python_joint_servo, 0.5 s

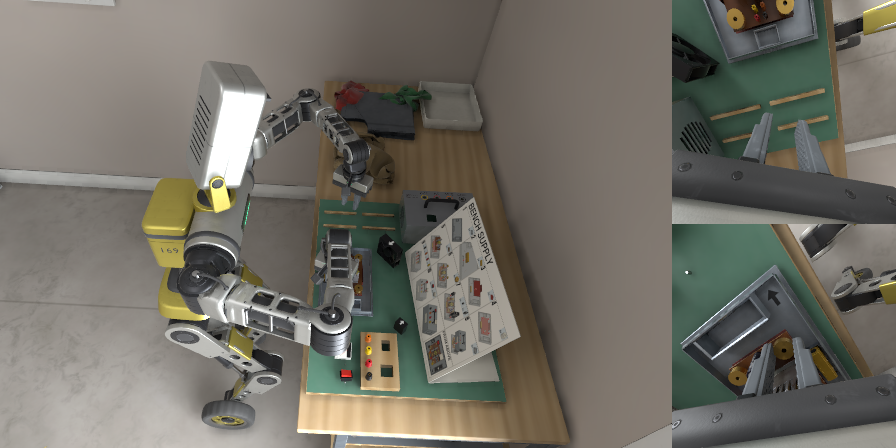R joints 95 22 -104 113 -91 77 24, 347 -34 872, 0 0 -100, -92 39 0, 23. L joints 94 55 -86 117 96 -96 -55, 385 210 964, -1 0 -100, -88 47 0, 28. Torso joints 375. Base. Camera 310 -742 1988, 2 64 -76, 100 3 5
right.servo_j([1.651, 0.380, -1.818, 1.979, -1.589, 1.342, 0.424])
right.gripper.move(0.023)
left.servo_j([1.637, 0.962, -1.497, 2.048, 1.669, -1.670, -0.966])
left.gripper.move(0.028)
torso.move(0.375)
base.move(0.000, 0.000, 0.000)

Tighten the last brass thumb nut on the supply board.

right.servo_j([1.661, 0.385, -1.811, 1.983, -1.577, 1.344, 0.749])
right.gripper.move(0.038)
left.servo_j([1.646, 0.961, -1.491, 2.045, 1.679, -1.679, -0.966])
torso.move(0.371)
